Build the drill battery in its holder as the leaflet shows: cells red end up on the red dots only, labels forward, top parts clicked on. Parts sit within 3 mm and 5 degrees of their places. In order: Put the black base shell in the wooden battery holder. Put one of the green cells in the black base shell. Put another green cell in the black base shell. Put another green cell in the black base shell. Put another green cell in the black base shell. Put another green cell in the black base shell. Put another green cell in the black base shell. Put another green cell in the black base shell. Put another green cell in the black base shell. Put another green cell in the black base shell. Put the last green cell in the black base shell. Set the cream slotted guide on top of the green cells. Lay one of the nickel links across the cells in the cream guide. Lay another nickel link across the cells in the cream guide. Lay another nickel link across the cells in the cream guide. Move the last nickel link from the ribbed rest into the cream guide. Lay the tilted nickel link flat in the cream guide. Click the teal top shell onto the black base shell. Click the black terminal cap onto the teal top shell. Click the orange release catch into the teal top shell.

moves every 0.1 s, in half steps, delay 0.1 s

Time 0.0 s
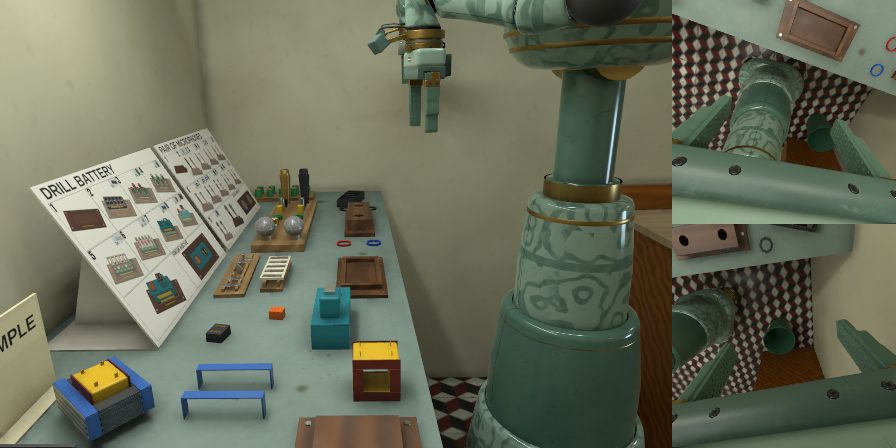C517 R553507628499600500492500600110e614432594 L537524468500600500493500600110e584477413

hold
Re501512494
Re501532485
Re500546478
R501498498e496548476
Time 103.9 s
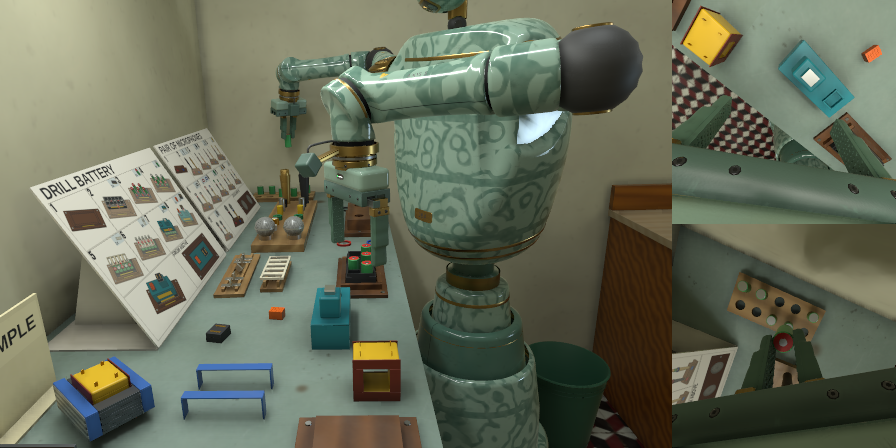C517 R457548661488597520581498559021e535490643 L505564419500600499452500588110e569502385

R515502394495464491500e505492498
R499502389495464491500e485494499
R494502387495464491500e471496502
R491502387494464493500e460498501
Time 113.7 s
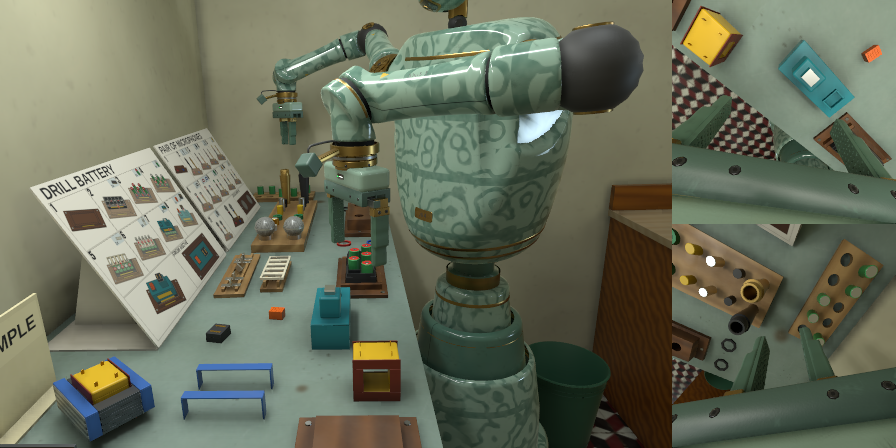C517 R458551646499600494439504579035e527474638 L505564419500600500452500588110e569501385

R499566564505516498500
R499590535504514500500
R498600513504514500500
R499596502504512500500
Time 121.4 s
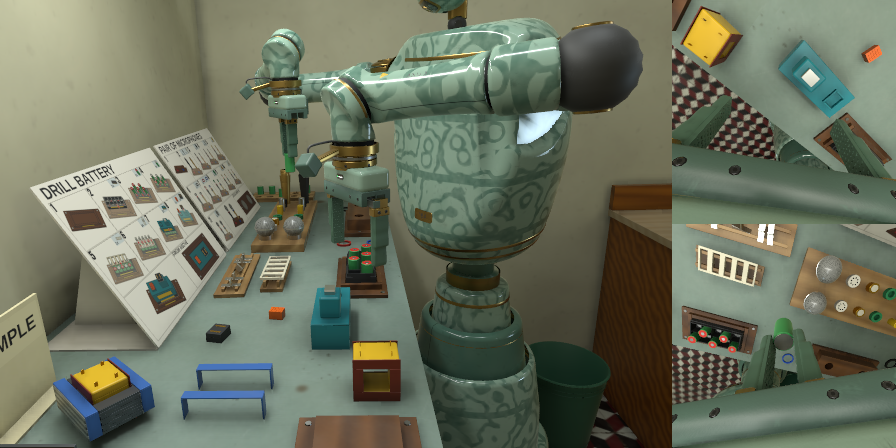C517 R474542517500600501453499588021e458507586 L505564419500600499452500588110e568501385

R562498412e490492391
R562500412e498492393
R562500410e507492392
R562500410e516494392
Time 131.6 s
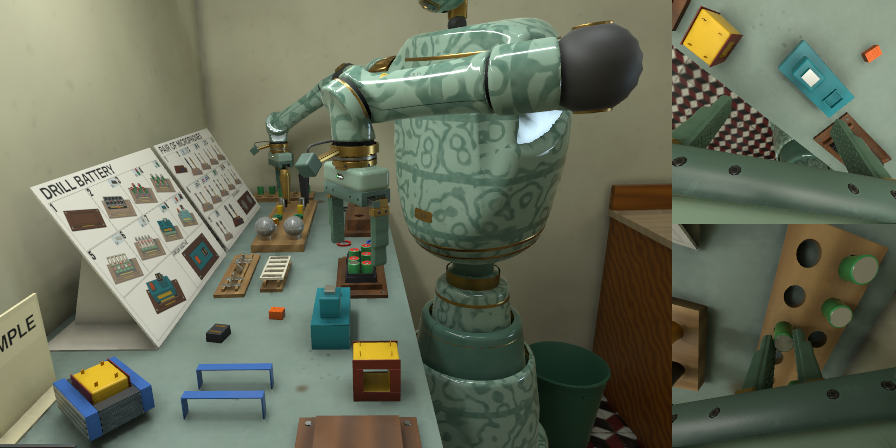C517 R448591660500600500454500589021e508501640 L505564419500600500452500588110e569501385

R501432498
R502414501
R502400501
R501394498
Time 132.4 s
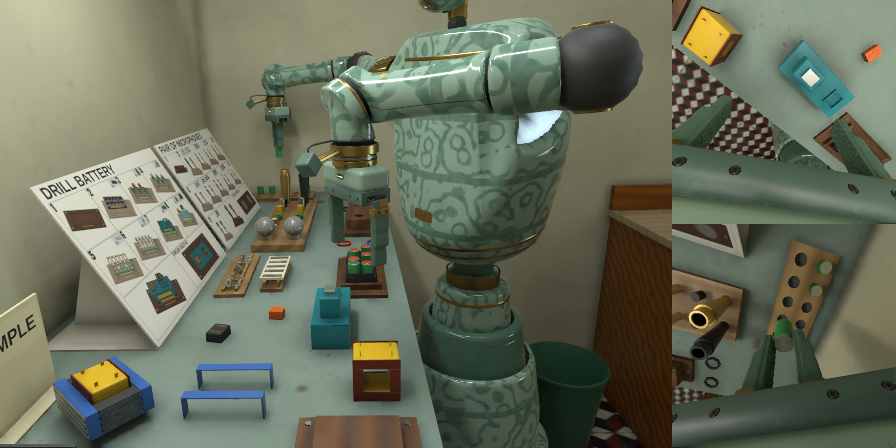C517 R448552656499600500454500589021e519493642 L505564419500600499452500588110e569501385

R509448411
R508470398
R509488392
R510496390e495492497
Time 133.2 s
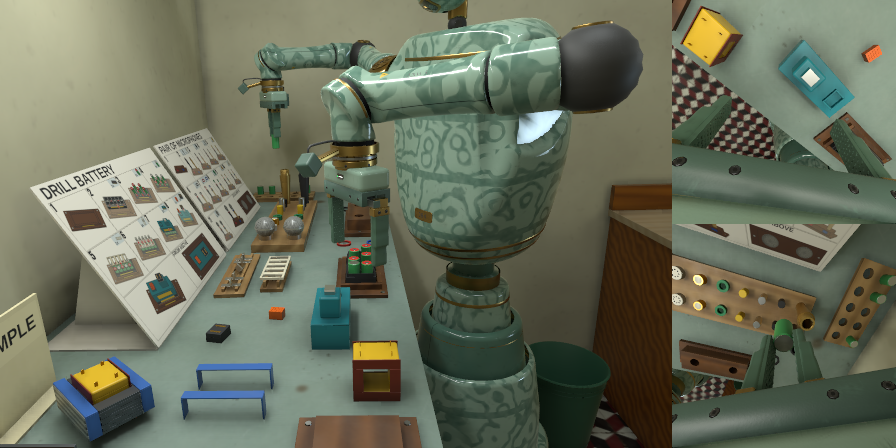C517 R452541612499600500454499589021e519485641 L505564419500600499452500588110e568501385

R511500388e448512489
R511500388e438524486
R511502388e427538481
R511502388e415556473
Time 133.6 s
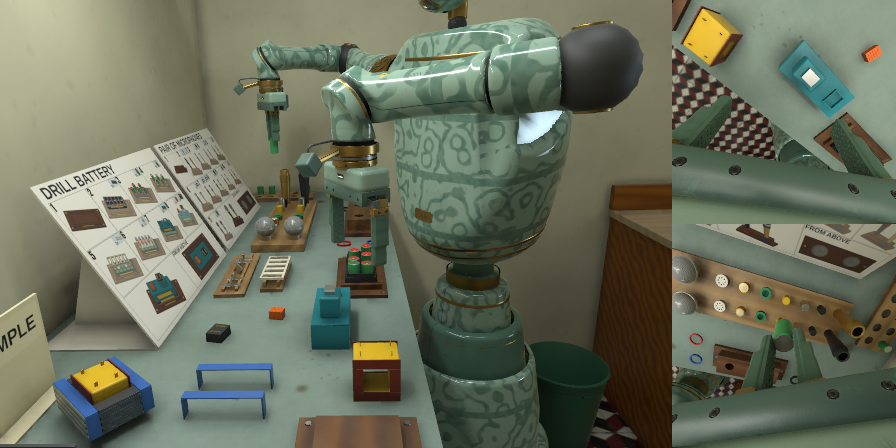C517 R454542588499600500454499589021e508487638 L505564419500600499452500588110e569501385

R511500388e403584461
R512500391
R512502391
R516500390
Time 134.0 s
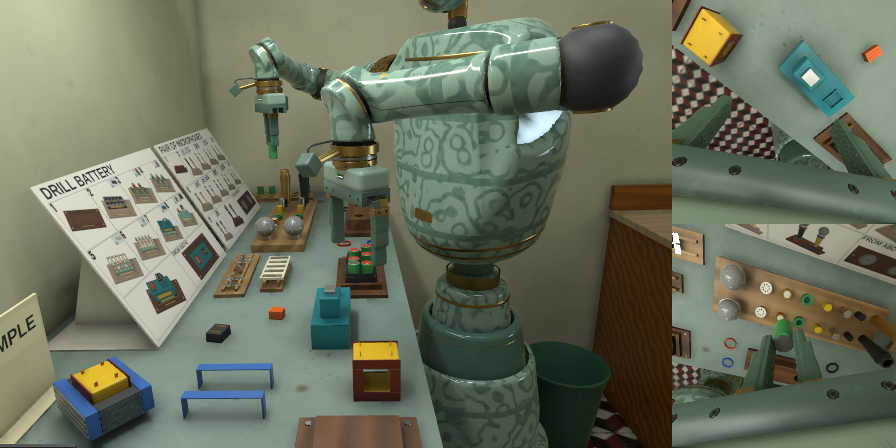C517 R456542563500600500454500589021e487505629 L505564419500600499452500588110e568501385

R523498391e423520415
R531498393e434490420
R540498397497500501500e443480420
R545500400e450480414
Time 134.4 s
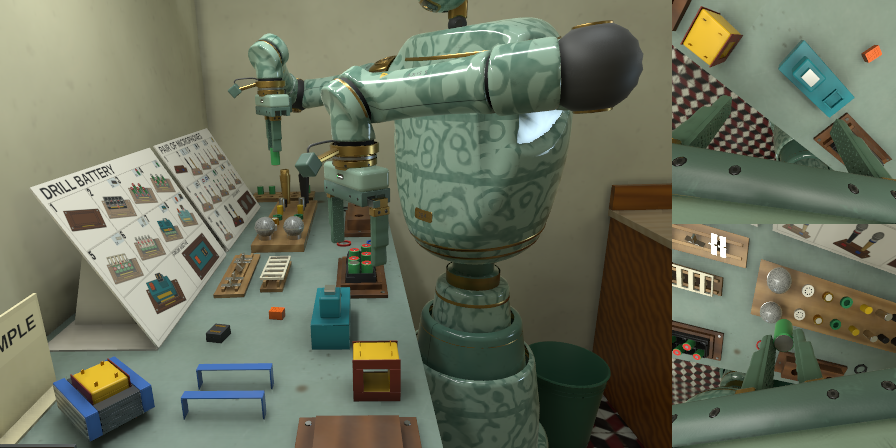C517 R463542537499600500453499588021e466511605 L505564419500600499452500588110e568501385

R550498404e456486406
R557498407
R564500411
R570500413e478492397
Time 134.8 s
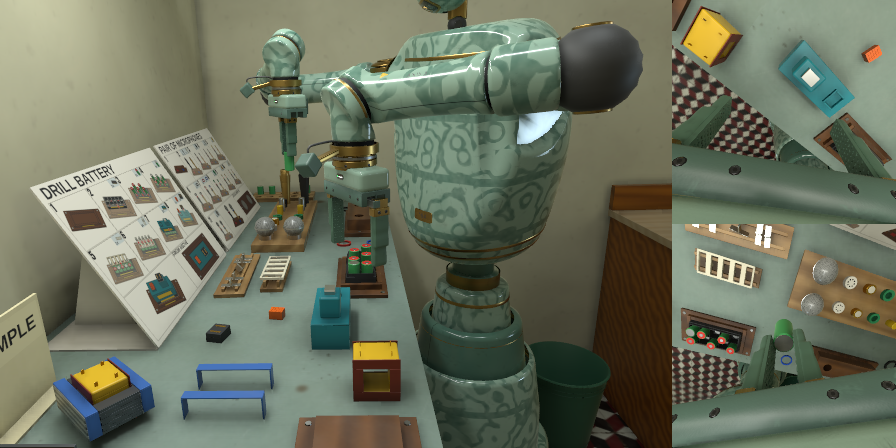C517 R473542518499600500453499588021e459508589 L505564419500600499452500588110e568501385

R574500418e487494392
R578500420e495480394
R578502420e503470395
R577504421e512480395
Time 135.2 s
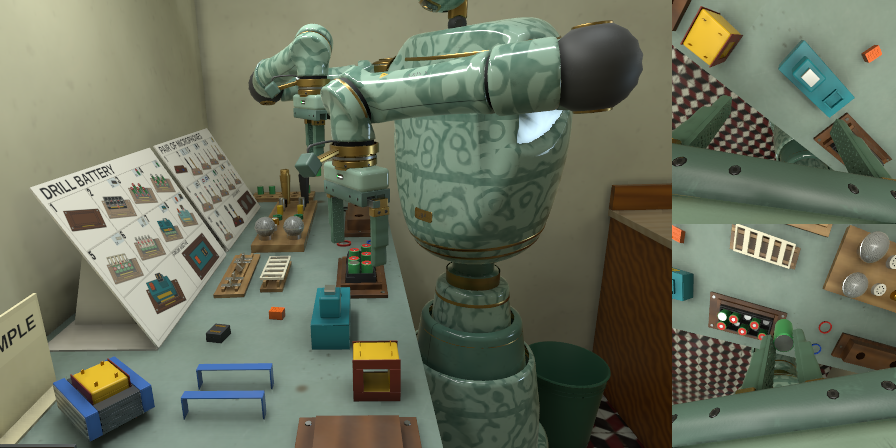C517 R489542500498600500453499588021e455504564 L505564419500600499452500588110e568501385

R573522426e518510400
R564546435e520536415
R544574454e517564446
R525596476e516588476
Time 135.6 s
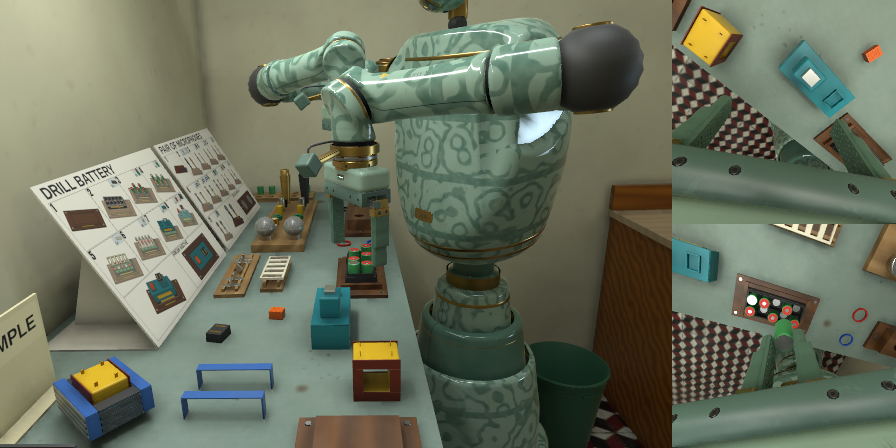C517 R504549485498600500453499588021e459504542 L505564419500600500452500588110e568501385

R511602492e513594502
R505598498e514592513
R502578501e515574516
R499556502
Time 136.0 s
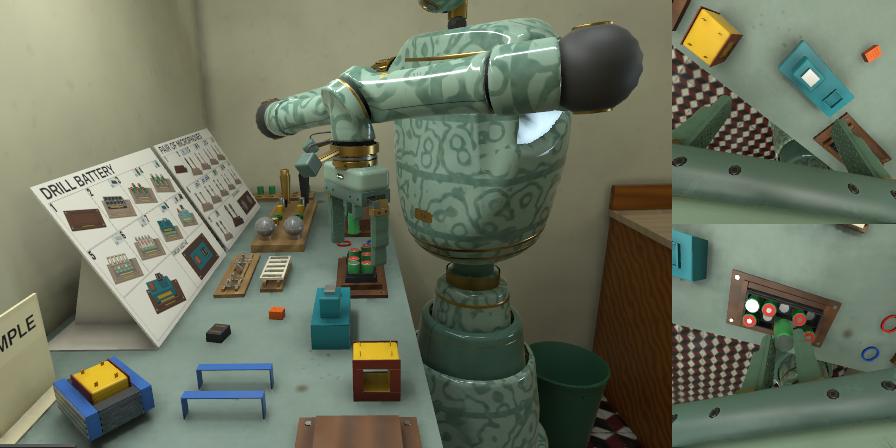C517 R506570483499600500453500588021e462523539 L505564419500600500452500588110e569501385

R499534502
R501520503
hold
hold
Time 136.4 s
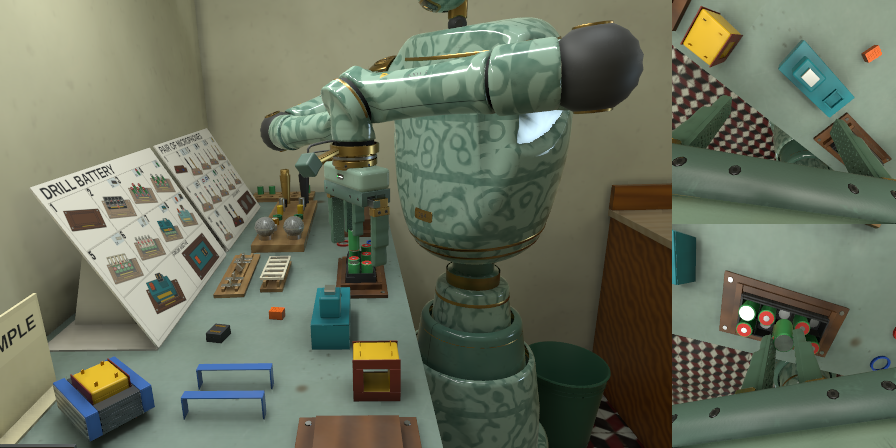C517 R506577483499600499453500588021e464530541 L505564419500600500452500588110e569501385

hold
R500518500501498498500
R502534501503498499500
R502530501
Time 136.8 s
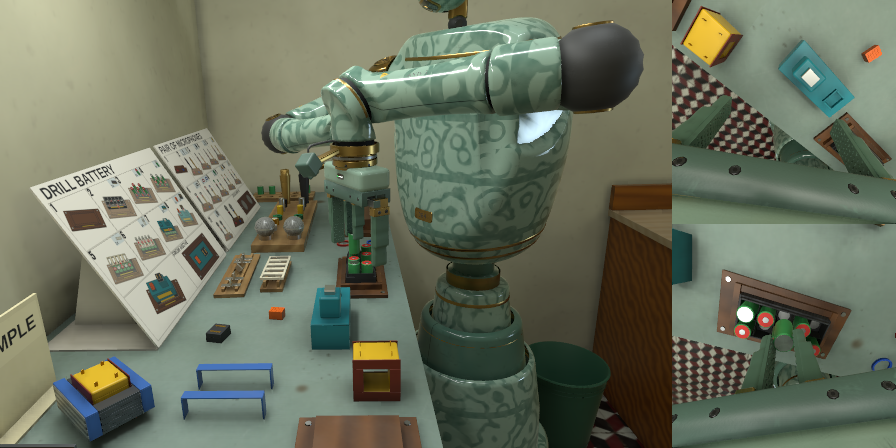C517 R506580483500600500453500588021e465532542 L505564419500600500452500588110e569501385

R502522501
R500520500e508524506
R499520502
R501516503
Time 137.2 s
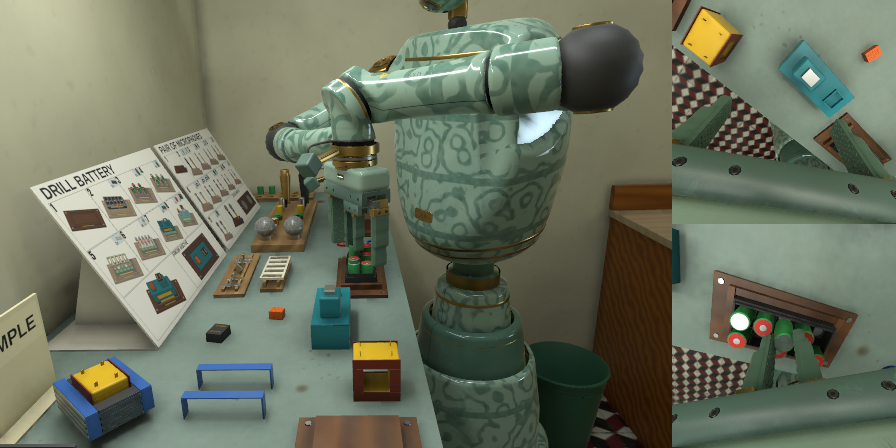C517 R506585483500600500452500588021e467537543 L505564419500600500452500588110e569501385

R502512501
hold
hold
hold
R500500500500500500510
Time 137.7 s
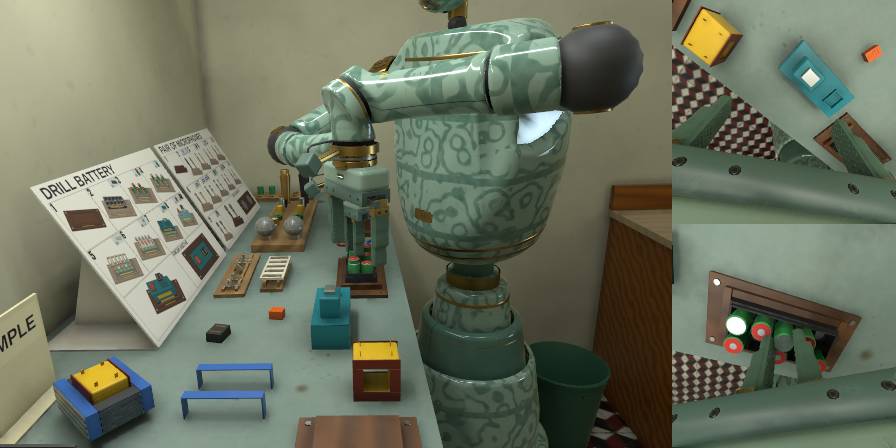C517 R506588483500600500453500588021e467539543 L505564419500600500452500588110e569501385

R500500500500500500509
hold
hold
R502486501
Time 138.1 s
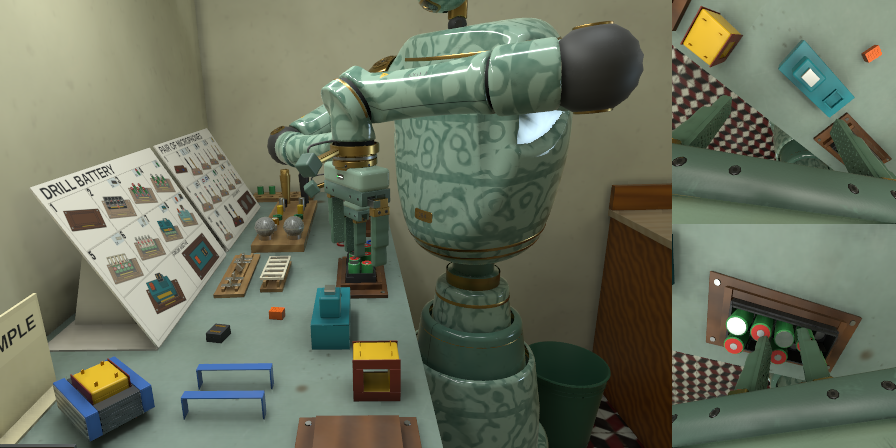C517 R506588483500600500453500588031e467539543 L505564419500600500452500588110e569501385

R502462501
R498436504
R497414512e474430494
R488414534502506501505e470428517
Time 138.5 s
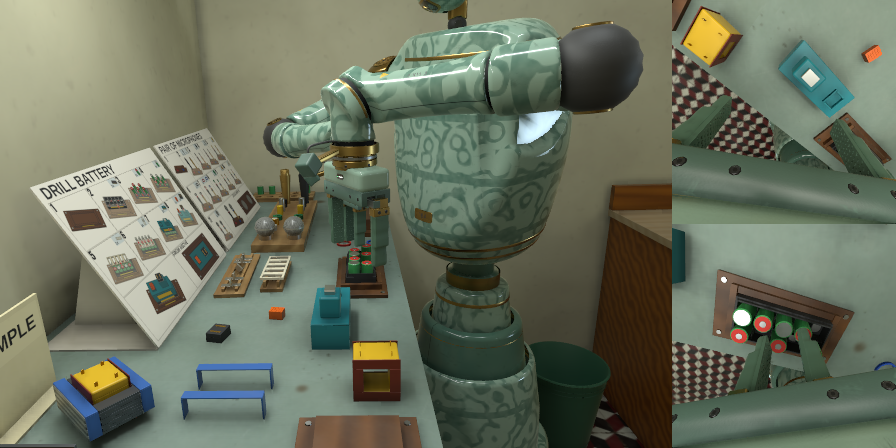C517 R506580483500600500452500588030e465532542 L505564419500600500452500588110e569501385

R477436567504516502500e467436551
R470456592504524500500e468448582
R466466599504524500500e474458598
R458472598504524502500e485464606
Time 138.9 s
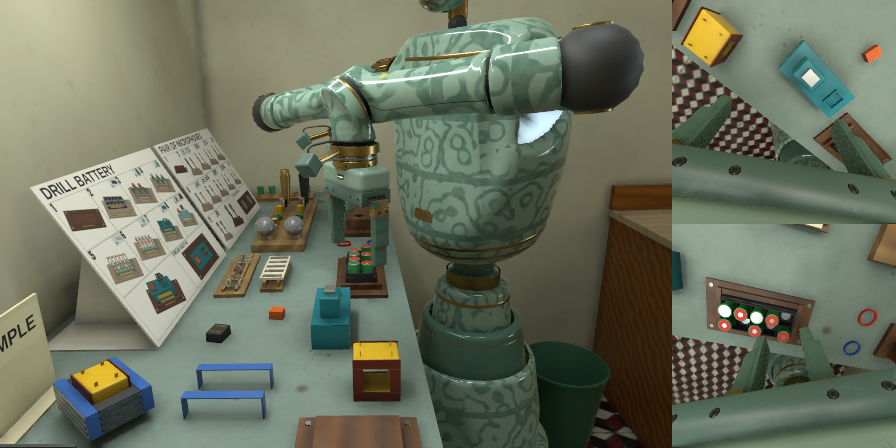C517 R500564499499600502464498593035e457516558 L505564419500600500452500588110e569501385

R446472592505524503500e493464614
R436474585505524503500e503468614
R427476579505524503500e514474611
R427478580505524504500e524478613
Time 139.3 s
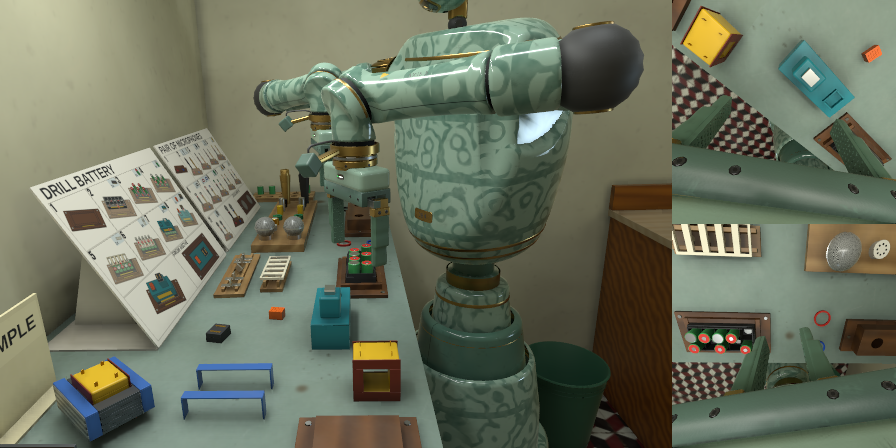C517 R490559516498600504479496598035e456511577 L505564419500600500452500588110e569501385

R434482588505524504500e535482614
R443486597505524504500
R450488600505524504500
R458490604503524504500
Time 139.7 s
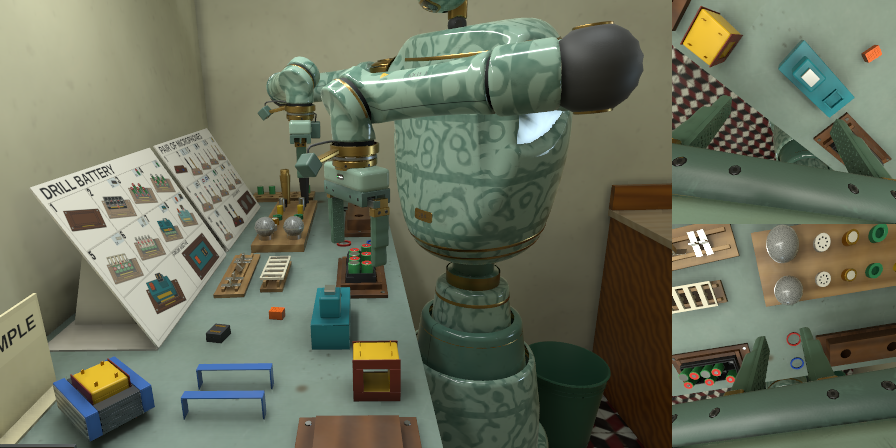C517 R476555535497600506497494600035e464507602 L505564419500600500452500588110e569501385

R467490608503524504500
R476492611505524504500
R485494610505524504500
R491496613505524504500
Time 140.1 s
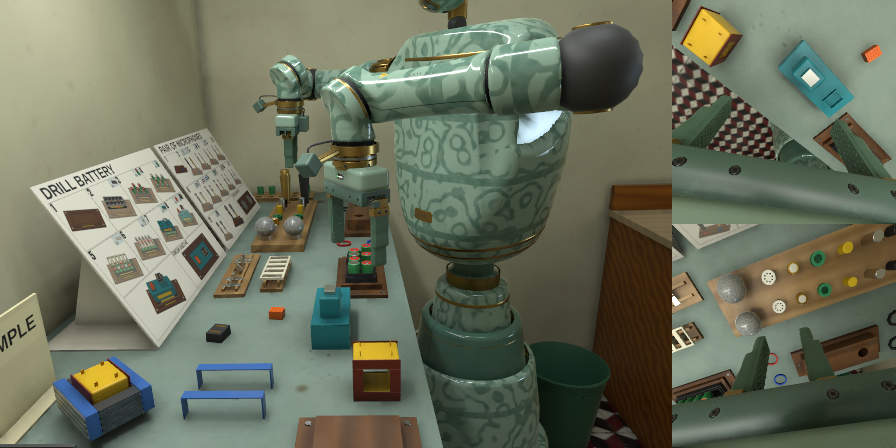C517 R468553558496600508516493598035e481504624 L505564419500600500452500588110e569501385

R493496614505524504500
R493496614504524506500
R494496615504524506500
R495494613503524504500e599496529
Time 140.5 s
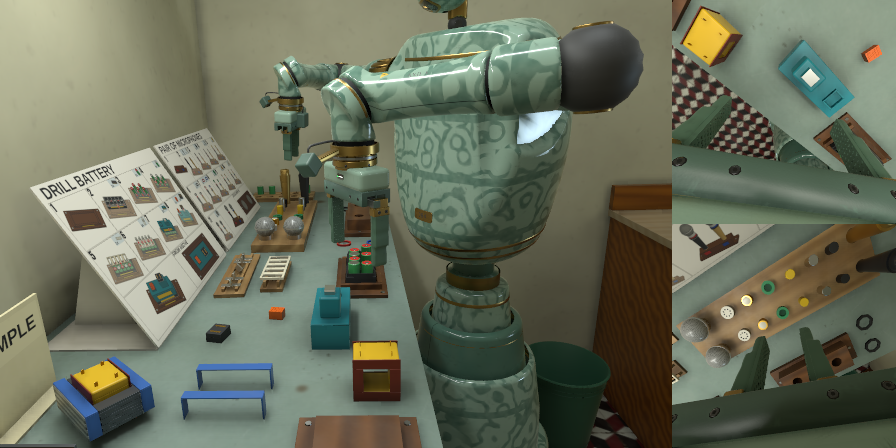C517 R466552582494599511533492594035e505500639 L505564419500600500452500588110e569501385

R494494612503522504500e588506520
R494496612504522506500e581504512
R494496612504524506500e569510508
R495496613504524506500e558512503
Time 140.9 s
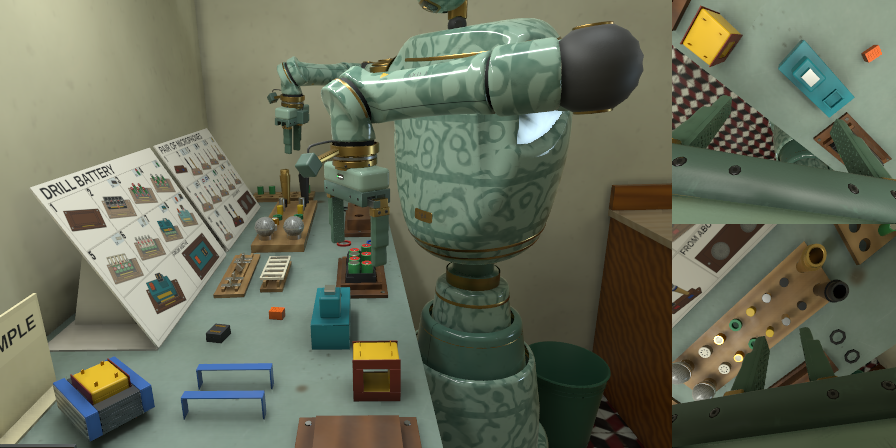C517 R465551606493599513549492587035e526500644 L505564419500600500452500588110e569501385

R495496613502524505500e548512501
R494494612502524505500e536514499
R494494612504522506500e525514499
R495496613504522506500e521514499
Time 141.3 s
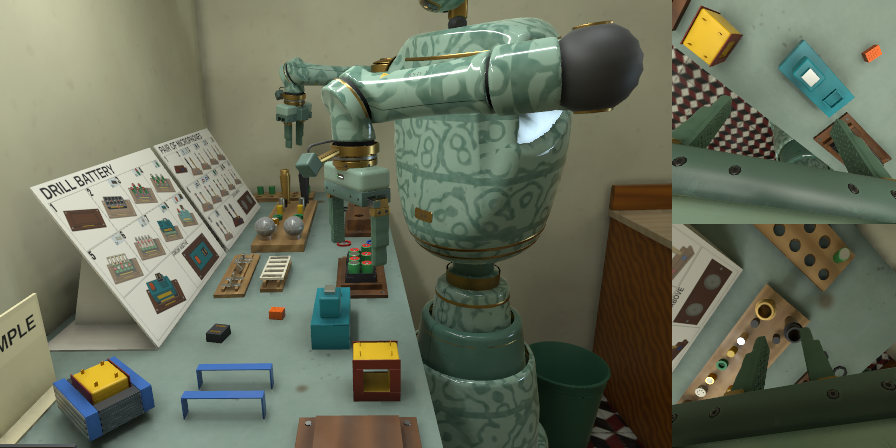C517 R463550631491599515564494576035e537504644 L505564419500600500452500588110e569501385

R495496613504524506500e512516499
R500510608504526506500e507520499
R508532599504526506500e512532497
R521556583503526508500e518540495
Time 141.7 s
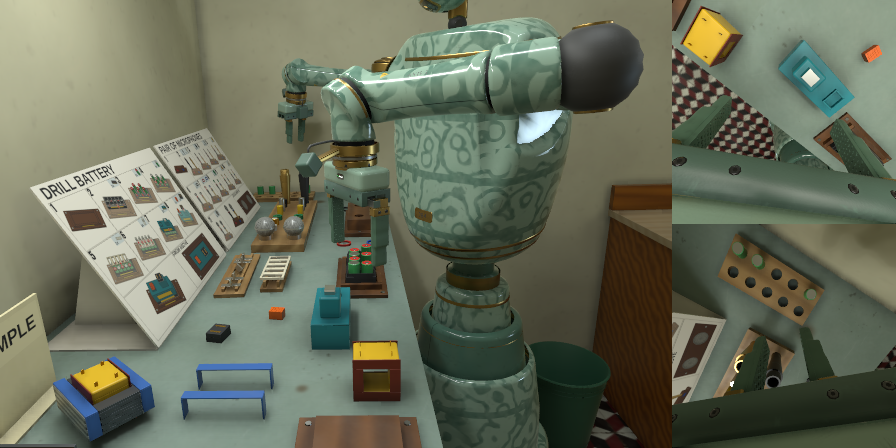C517 R462551655490598518577496563035e539507644 L505564419500600500452500588110e569501385

R532578559503524508500e533548491
R531590537502520505500e531548490
R521596521503512504500e519546489 Le500502500
R510584511e507542490
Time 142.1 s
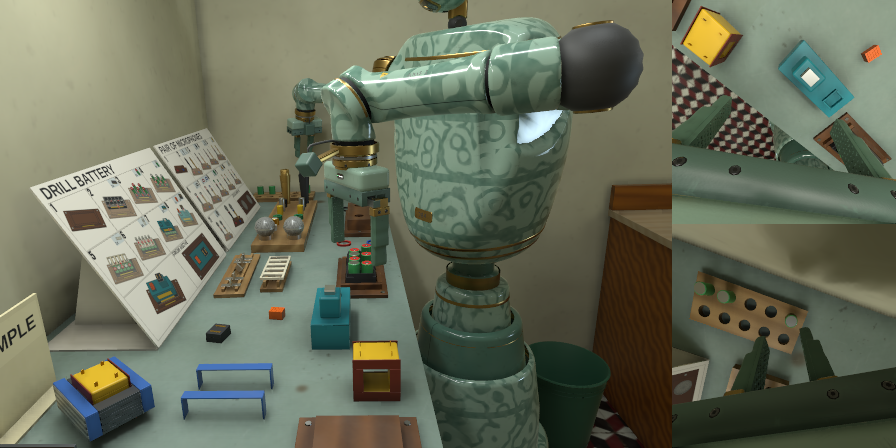C517 R468567668489597520587500549035e545517642 L505564419500600500452500588110e569501385

R503562504
R502540501499500502500
R503524499
R500512500
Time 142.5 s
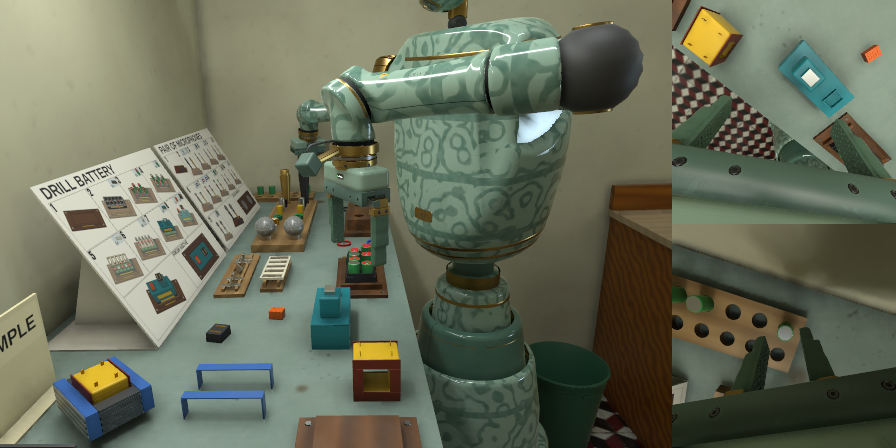C517 R469582670489597521588500547035e545524641 L505564419500600500452500588110e569501385

R500504500
hold
hold
hold
R502516496
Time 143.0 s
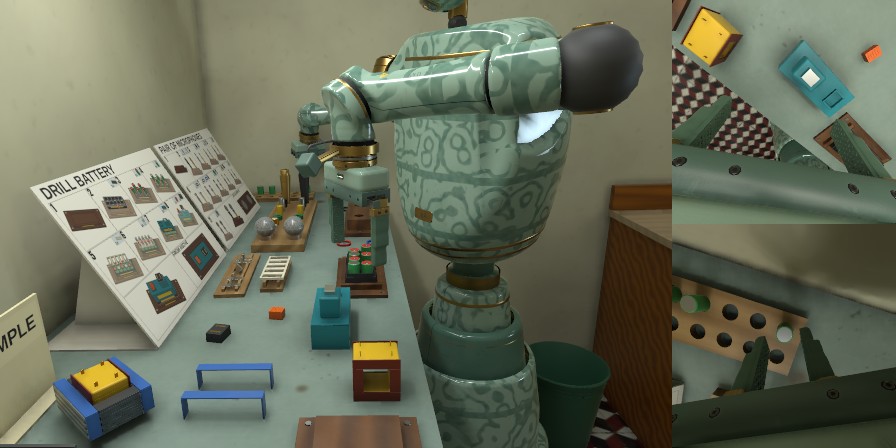C517 R469584670488597521588500547035e546524641 L505564419500600500452500588110e569501385

R503530493501502498500
R502532496e498518495
R499526502
R499518502
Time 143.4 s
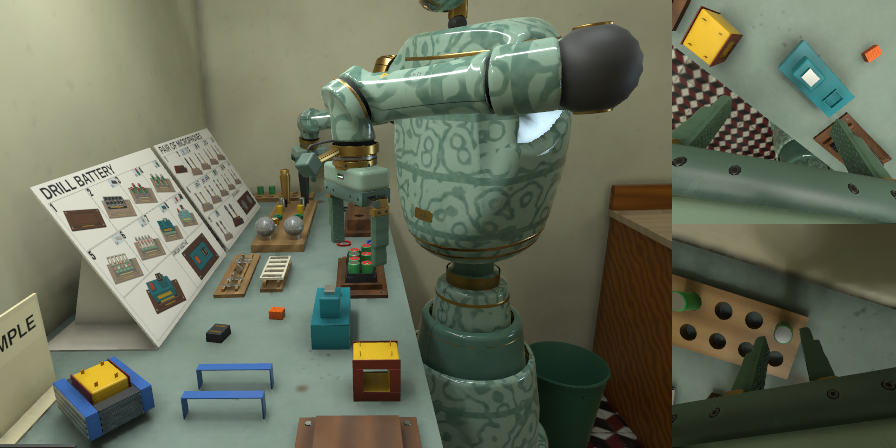C517 R469589669489597521589499546035e545526640 L505564419500600500452500588110e569501385

R499510502
hold
R500500500
R500500500502500501465
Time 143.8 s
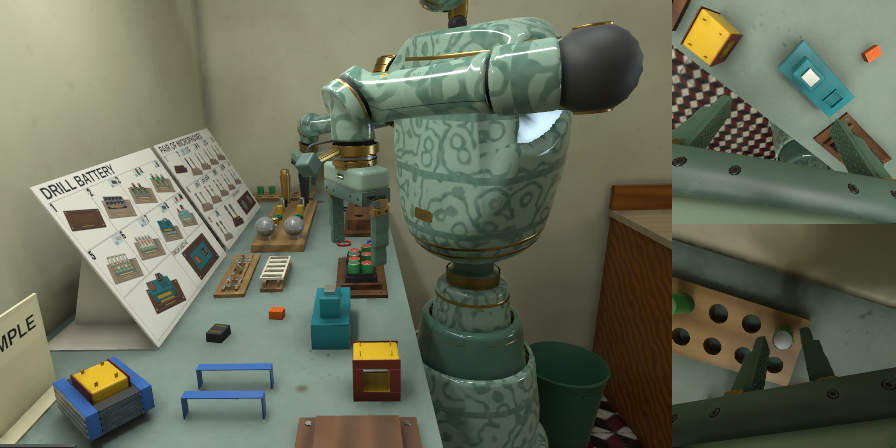C517 R469592669489597521589499547035e544528640 L505564419500600500452500588110e569501385

hold
hold
hold
R500496500
R500478500
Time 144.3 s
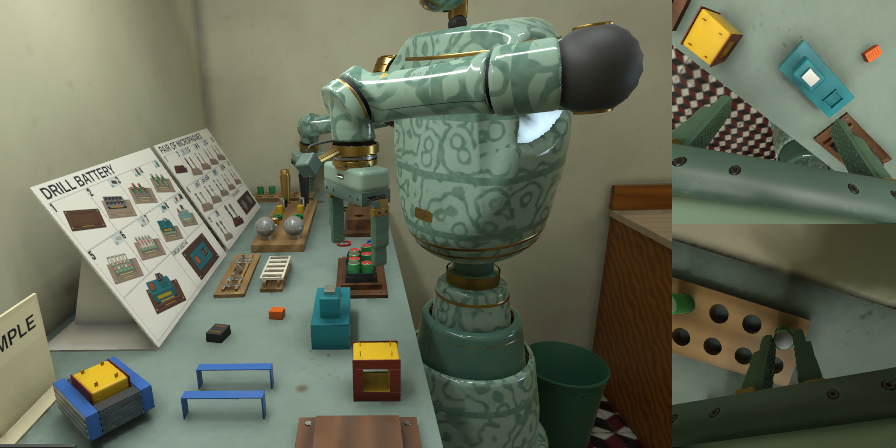C517 R469592669489597522589499547021e545528640 L505564419500600500452500588110e569501385

R501456498
R501434494e506474507
R497418488498498499500e503468508
R483418490499492497500e486464511
